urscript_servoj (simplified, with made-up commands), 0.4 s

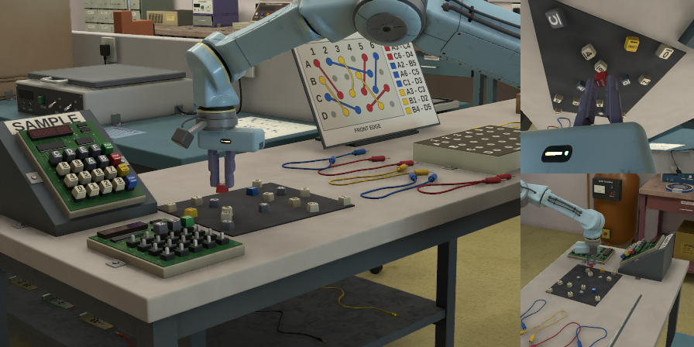R joints 33 63 -49 68 24 80 49, 428 -533 925, 1 0 -100, 44 -90 0, 14. Torso joints 543. Camera 1334 548 1259, -66 -71 -23, -73 68 -2
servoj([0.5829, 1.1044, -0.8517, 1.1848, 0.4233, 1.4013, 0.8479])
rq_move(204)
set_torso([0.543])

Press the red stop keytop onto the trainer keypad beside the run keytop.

servoj([0.3674, 1.1414, -0.9613, 1.1485, 0.4804, 1.4923, 1.3390])
rq_move(255)
